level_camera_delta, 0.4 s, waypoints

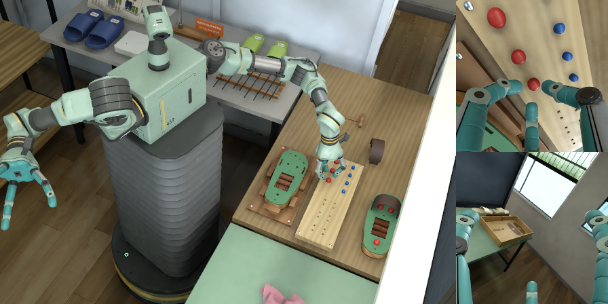R -444 927 649, 18 7 -98, -98 1 -18, 142, tips 0 -82 147, 71 41 147, -71 41 147. L 414 1391 1148, 13 98 -16, 92 -18 -34, 29, tips 0 23 146, 20 -11 146, -19 -11 146. Base. Camera 2268, 3 75 67, 100 -4 0

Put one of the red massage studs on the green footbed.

R500500499500500500500 L504522491519500515501t500500500i500500500m500500500 B500500500
